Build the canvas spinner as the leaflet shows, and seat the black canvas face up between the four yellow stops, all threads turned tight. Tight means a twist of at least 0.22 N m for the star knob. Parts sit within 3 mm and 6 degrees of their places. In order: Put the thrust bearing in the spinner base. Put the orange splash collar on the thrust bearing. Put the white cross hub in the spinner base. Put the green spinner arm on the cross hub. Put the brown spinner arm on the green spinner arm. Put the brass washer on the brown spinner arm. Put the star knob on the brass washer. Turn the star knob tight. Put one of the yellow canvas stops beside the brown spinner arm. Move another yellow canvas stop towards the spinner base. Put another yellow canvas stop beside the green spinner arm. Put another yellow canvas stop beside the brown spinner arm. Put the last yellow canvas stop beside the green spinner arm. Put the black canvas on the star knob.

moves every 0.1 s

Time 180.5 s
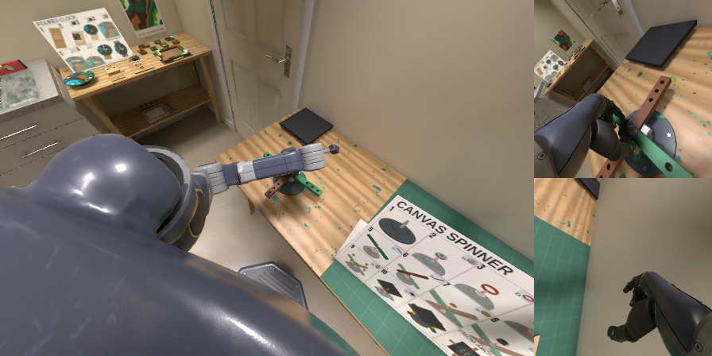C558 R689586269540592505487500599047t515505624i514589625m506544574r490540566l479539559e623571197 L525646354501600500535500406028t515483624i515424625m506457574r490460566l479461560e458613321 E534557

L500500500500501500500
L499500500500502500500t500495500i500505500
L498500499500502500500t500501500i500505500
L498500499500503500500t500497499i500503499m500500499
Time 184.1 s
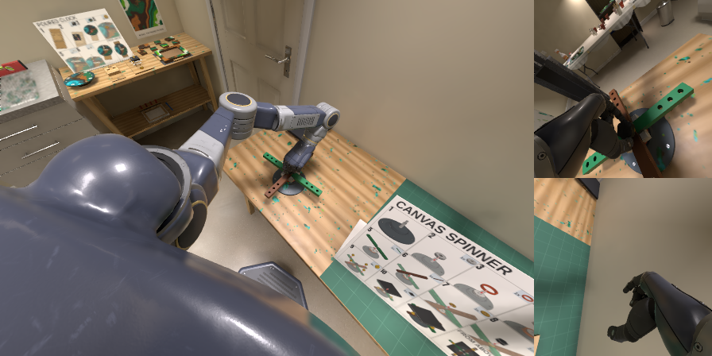C558 R689586269540592505487500599047t515505624i514589625m506544574r490540566l479539559e622571197 L525646354500600500574500567019t513477624i515431625m507455563r490457556l478459551e481573342 E534557

L498500500500483500500t500502500i500498500r500501500
L499500499500473499500t501503500i500497500
L499500499501460499500t501503500i500497500e479508502
L499500499500448499500t501505500i500495500m500501504r500500503l500500502
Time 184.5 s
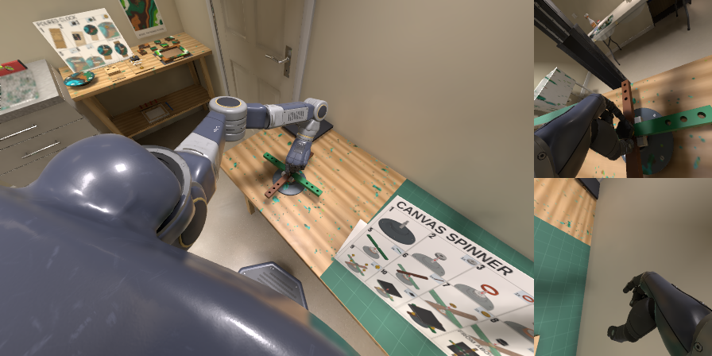C558 R689586269540592505487500599047t515505624i514589625m506544574r490540566l479539559e622571197 L525647354500600501534499594024t513480624i515427625m507455563r490458556l478459551e475576343 E534557

L500499499500443499500t501503500m500501507r500501504l500501503e456512500
L500499499500442499500m500502507r500503505l501502506
L500499499500441499500t501500500m500500506r500501506e444515491
L500499499500441499500m500500504l500500503
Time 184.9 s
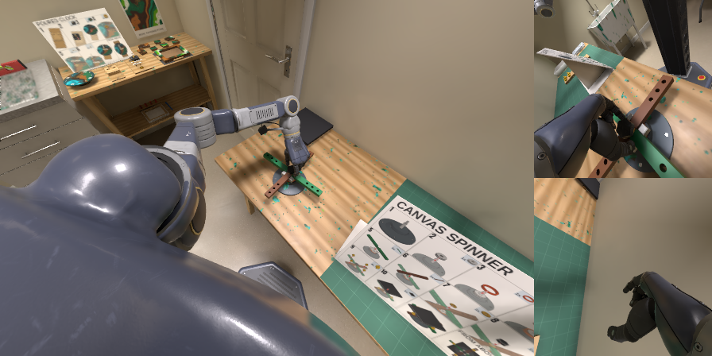C558 R689586269540592505487500599047t515505624i514589625m506544574r490540566l479539559e623571197 L525647354499600502448498585027t514483624i515424625m507457572r490460563l479461557e453582341 E534557

L499498499500441498500t501500500m500499503r500499503l500500502e444513480
L500498500500442498500r500500502l500500502
L500499499500448498500e460504481
L500499499500455498500m500500501
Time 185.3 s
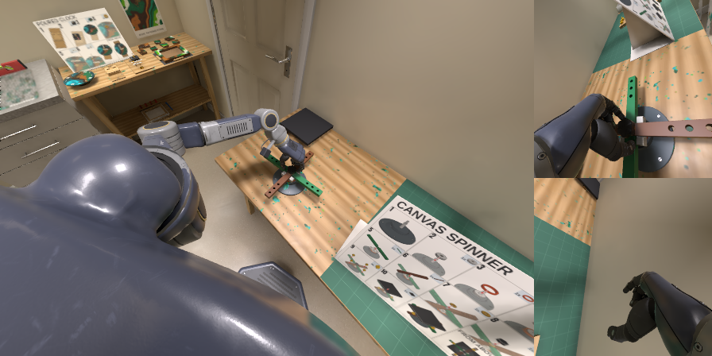C558 R689586269540592505487500599047t515505624i514589625m506544574r490540566l479539559e623571197 L526647354499600501402499520028t515483624i515424625m507456574r490460566l479461559e432586333 E534557

L500499499500459499500e481509484
L500499499500460499500e490527478
L500499499500460499500e497532478
L499499499500459500500
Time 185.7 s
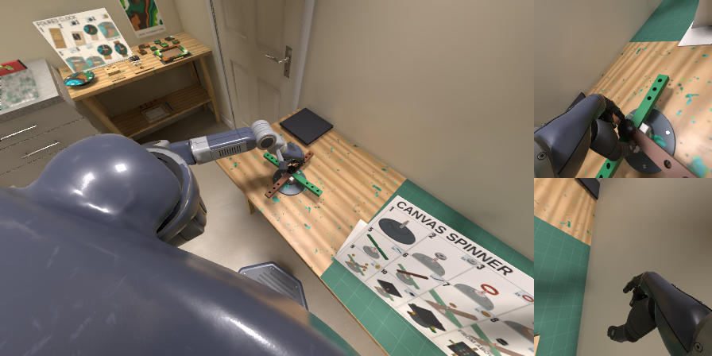C558 R689586270540592505487500599047t515505624i514589625m506544574r490540566l479539559e623571197 L526647354499600500409500459028t515483624i515424625m507456574r490460566l479461559e426594324 E534557

L499499500501455500500
L499499500501451500500
L499499500500447500500
L499500500500443500500e549528496
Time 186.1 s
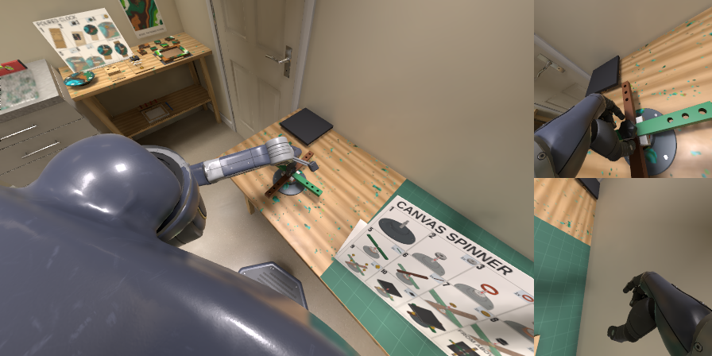C558 R689586270540592505487500599047t515505624i514589625m506544574r490540566l479539559e623571198 L526646354500600500463500407028t515483624i515424625m507456574r490460566l479461559e436610317 E534557

L499501499500441501500
L498501499500442501500e559510507
L498501498500459501500
L498500498500483501500
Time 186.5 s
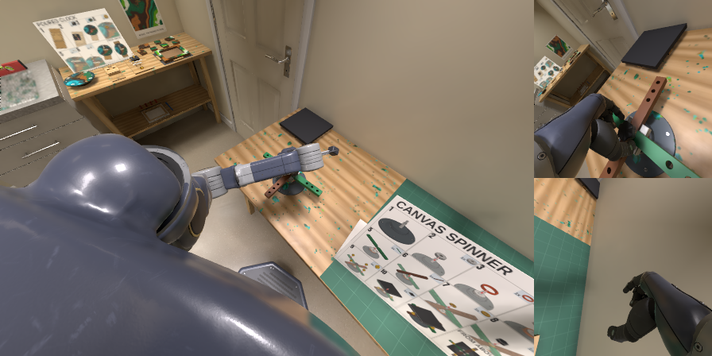C558 R689586270540592505487500599047t515505624i514589625m506544574r490540566l479539559e622571197 L525646354501600501531500405028t515483624i515424625m507456574r490460566l479461559e457615318 E534557

hold
hold
hold
hold
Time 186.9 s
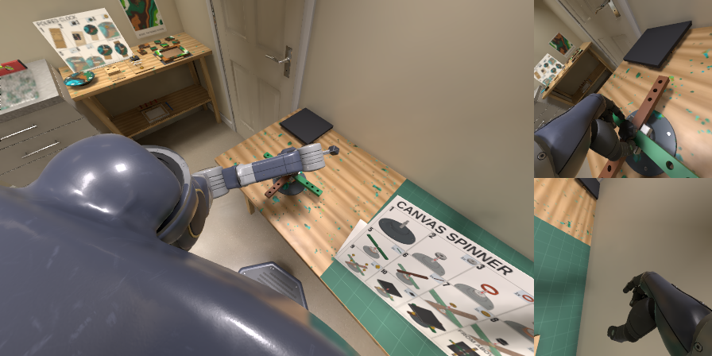C558 R689586269540592505487500599047t515505624i514589625m506544574r490540566l479539559e623571197 L525646354500600500532500405028t515483624i515424625m507456574r490460566l479461559e458615318 E534557

L500500500500501500500t500495500i500505500
L499500500500502500500
L498500499500502500500t500495500i500505500
L498500499500502500500t500501500i500505500
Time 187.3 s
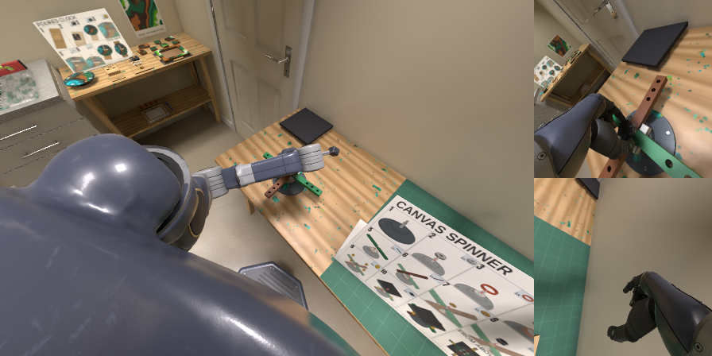C558 R689586270540592505487500599047t515505624i514589625m506544574r490540566l479539559e622571198 L525646354500600500529500404022t515479625i515429625m507456574r490460566l479461559e458615318 E534557

L498499500500503500500t500499500i500501500
L498499500500506500500t500494499i501504499m500500499r500500499
L499500500500518500500t501486497i502511497m500500497r500500497l500500498
L499500500500531500500t501483497i502514497e469496497
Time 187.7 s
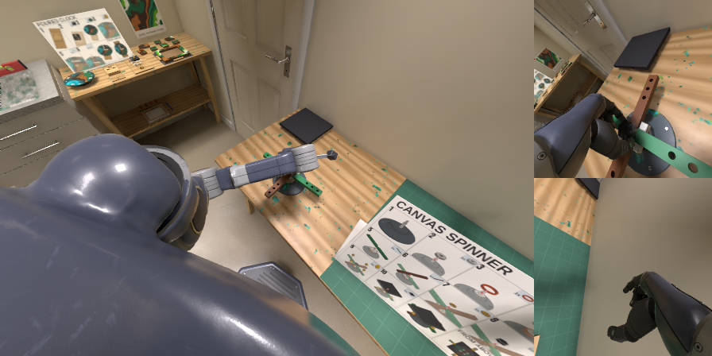C558 R689586270540592505487500599047t515505624i514589625m506544574r490540566l479539559e622571198 L525646354499600500509500400018t516477624i516432625m507456572r490460564l479460558e454615317 E534557

L498499500500544500500t500484497m500500497r500500497l501500497
L499500500500554500500t500483496i501514496m500500497r500500497e450483499
L499500500500557500500i502515496m500500497l501499498
L498500500499556499500i502515496m500500497r500500497l500500498
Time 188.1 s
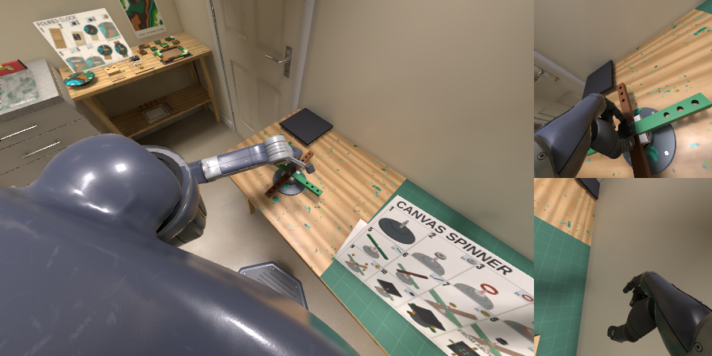C558 R689586270540592505487500599047t515505624i514589625m506544574r490540566l479539559e623571198 L526647354499600500435499424017t516476624i515432625m507456569r490460561l479460555e435608318 E534557

L498500500499550499500m500500497l500500498
L498500500499544499500m500500497r500499497l500500498
L498500500500541500500
L498500500500540500500t499486497m500500497l500499498
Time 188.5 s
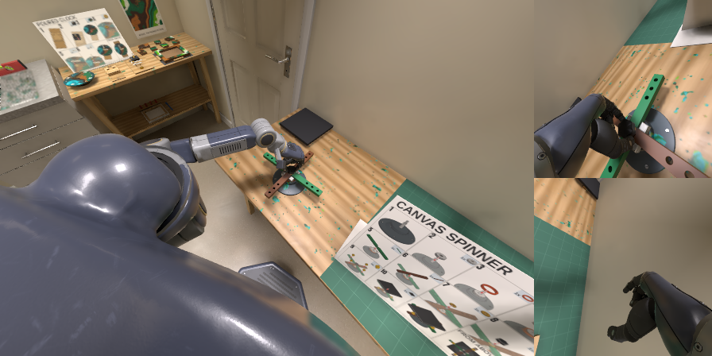C558 R689586270540592505487500599047t515505624i514589625m506544574r490540566l479539559e623571198 L526647354499600501402499481017t516475624i515431625m507456565r491459558l479460553e426593325 E534557

L498499500499540499500r499499498
L498499500499542499500
L498500500500547500500t499486496m500499499r499499499l500499499
L498500500500551500500e540490524
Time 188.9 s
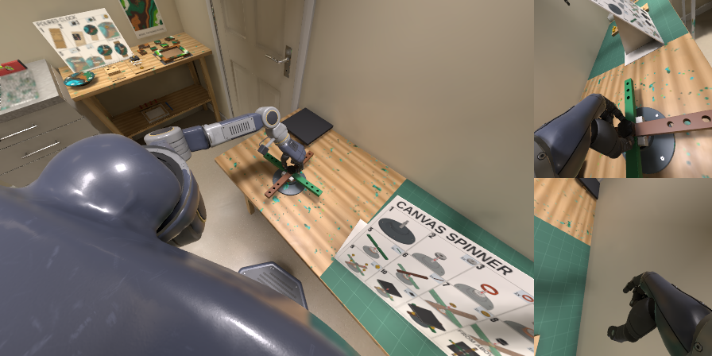C558 R689586270540592505487500599047t515505624i514589625m506544574r490540566l479539559e623571197 L526647354500600501407499538017t516475624i515431625m507456563r490458556l478459551e434590332 E534557

L498500500499555501500
L498500500500558501500
L498500500500559500500e561481519
L498500500500559501500
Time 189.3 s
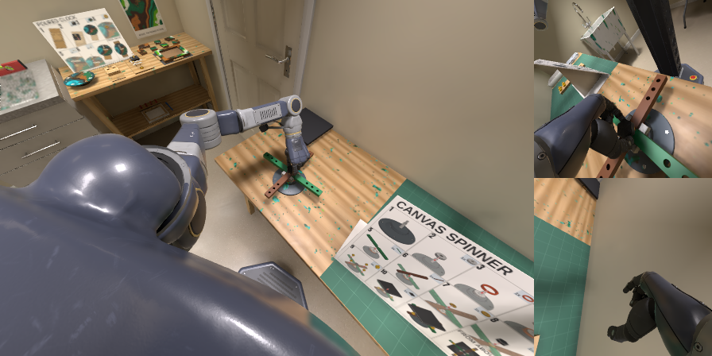C558 R689586269540592505487500599047t515505624i514589625m506544574r490540566l479539559e622571197 L525647354501600501479500598017t515475624i515430625m507455563r490458556l478458551e456583341 E534557

L498499500500559501500t500487497i503518495r500499500
L498500500500558501500e552483501
L498500500500558501500t501492498i502512497
L497499500500556501500t501493499i501510498
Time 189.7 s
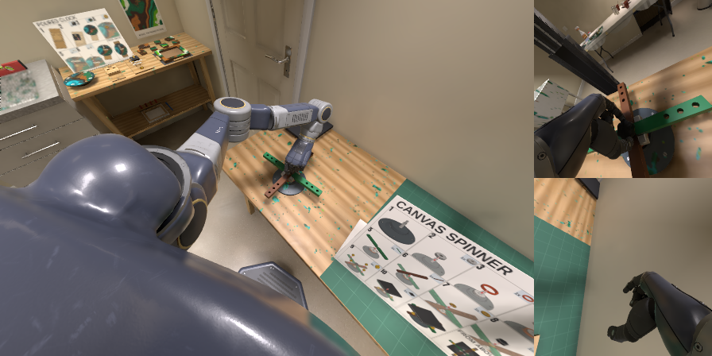C558 R689586269540592505487500599047t515505624i514589625m506544574r490540566l479539559e622571197 L525646354500600500563500577018t514476624i515431625m507455563r490457556l478458551e478576342 E534557

L498499500500536500500t501495499i501507498
Li501506499
L498500500500502500500t501492498i501508498
Lt501490498i501510498e504496500
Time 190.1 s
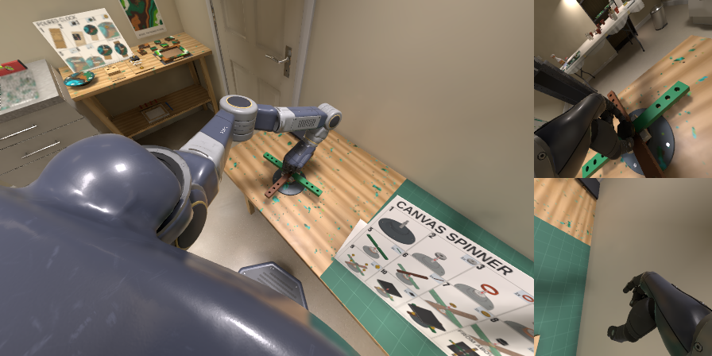C558 R689586269540592505487500599047t515505624i514589625m506544574r490540566l479539559e622571197 L525646354500600500579500562019t514477624i515432625m507455563r490457556l478458551e481575342 E534557

Lt502488498i502512498
Lt502486497i502513497
Lt502488498i502511498
L498500500500496499500t500496499i500504499
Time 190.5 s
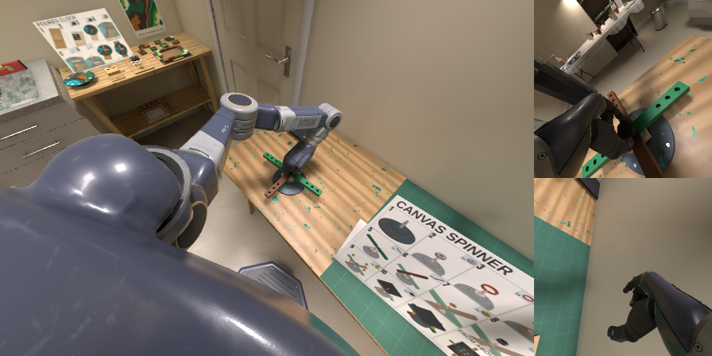C558 R689586269540592505487500599047t515505624i514589625m506544574r490540566l479539559e622571197 L525646354499600500578500562018t514477624i515432625m507455563r490457556l478458551e482574342 E534557

L498500500500492500500t500501500i500499500
L498500500500488500500t500502500i500498500
L499500499500484500500t501503500i500497500
L499500499500469499500t501504500i500496500
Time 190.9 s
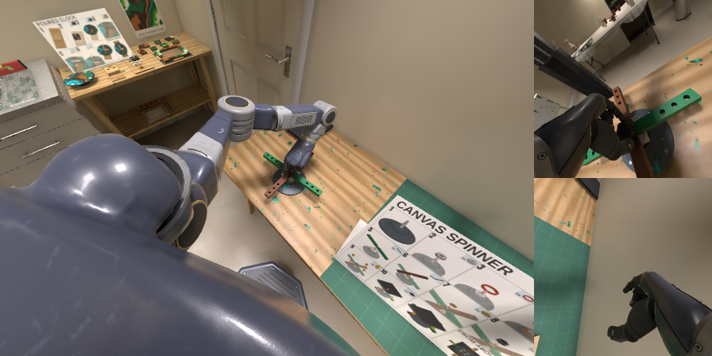C558 R689586269540592505487500599047t515505624i514589625m506544574r490540566l479539559e622571197 L525646354499600500562501579023t514480624i515429625m507455563r490457556l478458551e480575342 E534557

L499500499500452499500e474510502
L498499499500444500500i500497500m500501503r500501502l500501501
L498499499500442500500t501501500i500498500m500501506r500501504l500500503e452515498
L499499499500441499500i500498500l500501503
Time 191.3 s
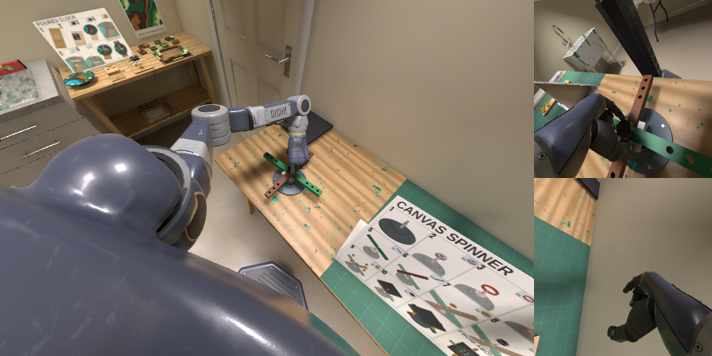C558 R689586269540592505487500599047t515505624i514589625m506544574r490540566l479539559e622571197 L525647354499600500481500598027t514482624i515425625m507456567r490458559l478459553e464581342 E534557

L499499499500442499500m500500506r500501506l501502506e443518487
L499499499500442499500m500500506
L500499499500442499500r500501505l500500503e446515477
L500499499500446498500r500500502l500500502
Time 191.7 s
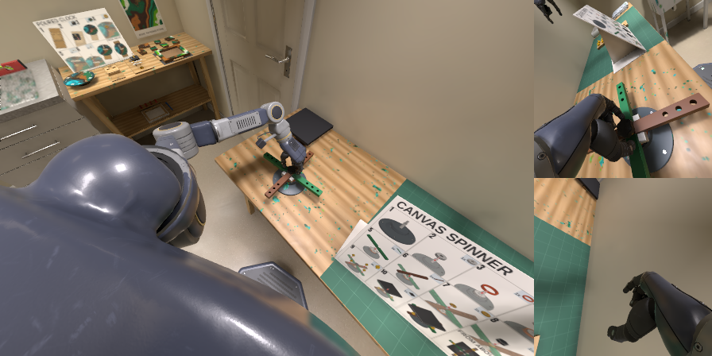C558 R689586269540592505487500599047t515505624i514589625m506544574r490540566l479539559e623571197 L525647354499600500412499548027t515483624i515424625m507457574r490460565l478460558e439588335 E534557

L500499499500451499500r500500502e464507479
L500499499500455499500e474509480
L500500499501458499500e483516480
L500500499500459500500
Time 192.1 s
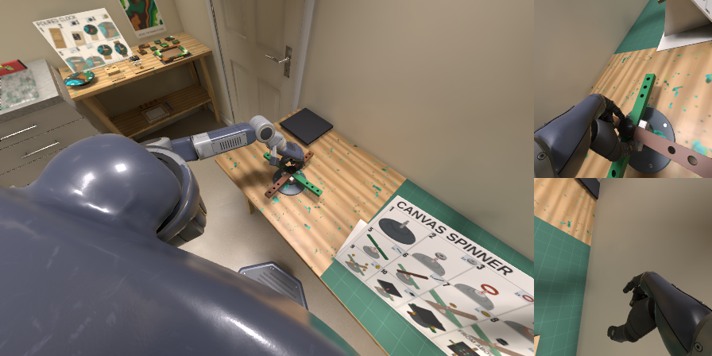C558 R689586270540592505487500599047t515505624i514589625m506544574r490540566l479539559e623571197 L526647354500600500402500482027t515483624i515424625m507456574r490460566l478461559e427593326 E534557

L500499499500459500500
L499499499500458500500e508528482
L499499500501458500500
L499499501501471500500
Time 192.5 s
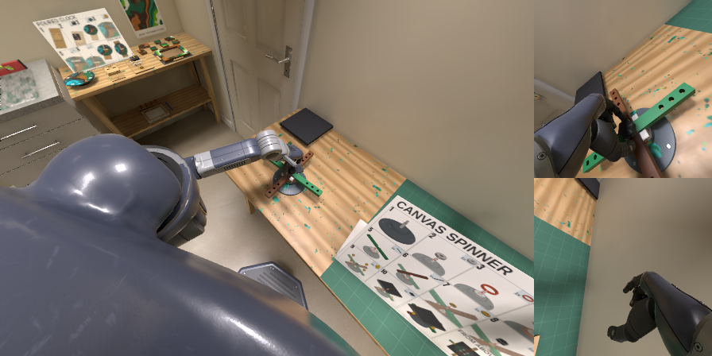C558 R689586270540592505487500599047t515505624i514589625m506544574r490540566l479539559e623571198 L526646354501600500430501429027t515483624i515424625m507456574r490460566l478461559e429605318 E534557

L499500500500488500500
hold
hold
hold
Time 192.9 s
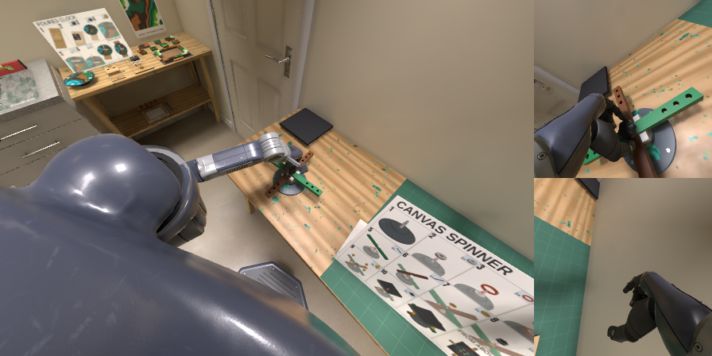C558 R689586270540592505487500599047t515505624i514589625m506544574r490540566l479539559e623571197 L526647354501600500433501425027t515483624i515424625m507456574r490460566l478461559e431607317 E534557

hold
hold
L499500499
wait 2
Lt500498500i500502500
L499499499t500495500i500505500
hold
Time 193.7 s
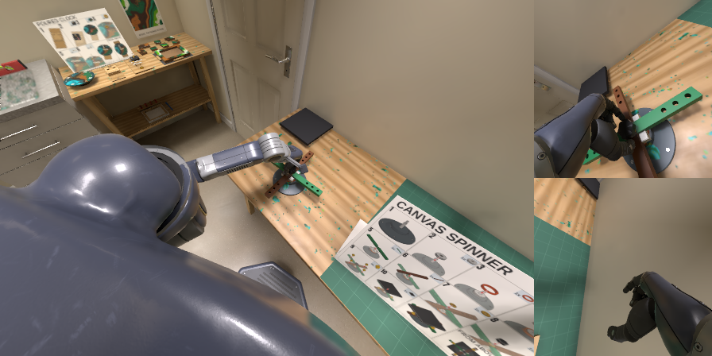C558 R689586270540592505487500599047t515505624i514589625m506544574r490540566l479539559e623571197 L526647354500600500433500425025t515481624i515426625m507456574r490460566l478461559e431607317 E534557

Lt500496500i500505500
Lt500497500i500505500
Lt500501500
Lt501493499i501507499r500500499
Lt501484496i502516495m500500497r500500497l501500498
Lt502475493i503524492
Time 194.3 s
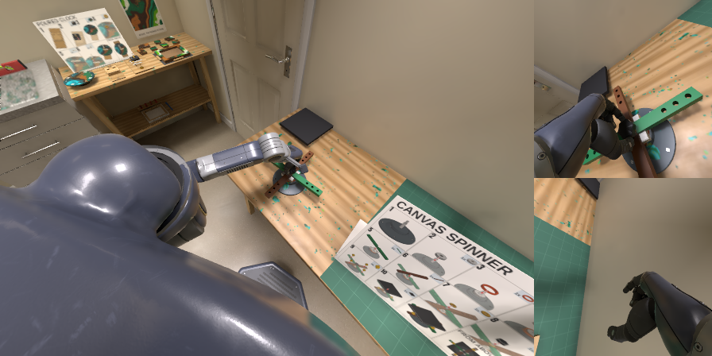C558 R689586270540592505487500599047t515505624i514589625m506544574r490540566l479539559e623571197 L526647354500600500433500425018t515477624i515431625m507456572r490460564l479461558e431607317 E534557

L499500499500503500500m500500497r500500497l501499497
L499500499500506500500t503474493i504525492m500500497r500500497
L499499499500511500500t503474492m500500497l501500498
L499499499500517500500m500500497r500500497l500500498
